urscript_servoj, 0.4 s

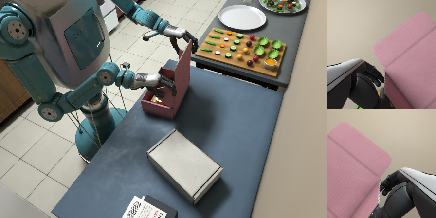R joints 16 12 -22 122 -6 -54 26, 543 -124 179, 58 16 -80, 80 7 60, 46, tips 17 16 124, 21 77 125, 4 78 125. L joints 24 30 -36 122 -9 -56 49, 543 132 179, 58 -17 -80, -80 7 -60, 46, tips 17 -16 125, 21 -77 125, 4 -78 126. Torso joints 325. Base. Camera 763 -639 790, -26 57 -78, 93 36 -5
servoj([0.2713, 0.2160, -0.3762, 2.1228, -0.1054, -0.9408, 0.4509]) # right
rq_move(132) # right
set_thumb([0.017, 0.016, 0.124]) # right
set_index([0.021, 0.077, 0.125]) # right
set_middle([0.004, 0.078, 0.125]) # right
servoj([0.4270, 0.5168, -0.6212, 2.1292, -0.1516, -0.9741, 0.8596]) # left
rq_move(133) # left
set_thumb([0.017, -0.016, 0.125]) # left
set_index([0.021, -0.077, 0.125]) # left
set_middle([0.004, -0.078, 0.126]) # left
set_torso([0.325])
set_base([0.000, 0.000, 0.0000])

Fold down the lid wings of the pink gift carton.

servoj([0.3893, 0.2389, -0.3774, 2.0725, 0.1248, -1.1298, 0.6075]) # right
rq_move(135) # right
set_thumb([0.016, 0.018, 0.124]) # right
set_middle([0.003, 0.077, 0.125]) # right
servoj([0.5133, 0.4917, -0.5766, 2.0675, 0.1795, -1.0654, 0.8879]) # left
rq_move(135) # left
set_thumb([0.017, -0.017, 0.125]) # left
set_index([0.021, -0.077, 0.126]) # left
set_base([0.000, 0.000, -0.0001])
